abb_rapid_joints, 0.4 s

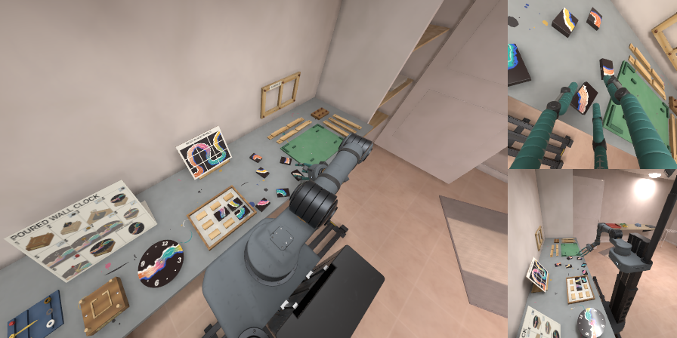R joints 88 -5 83 90 -66 -54 114, 328 -538 80, 74 -11 -67, 66 -11 75, 62. Torso joints 978. Base. Head -41 52. Camera -3 120 955, 47 -41 -78, -65 -76 0
MoveAbsJ [87.8,-5.0,83.2,90.2,-65.8,-54.5,113.7], vmax, fine, tool0;
g_MoveTo 62.2;
Set_torso [977.9];
Set_base [0.0,0.0,0.0];
Set_head [-40.9,51.6];

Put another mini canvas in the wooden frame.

MoveAbsJ [87.2,-5.1,92.4,74.4,-71.9,-53.5,122.3], vmax, fine, tool0;
g_MoveTo 73.3;
Set_head [-40.7,51.6];
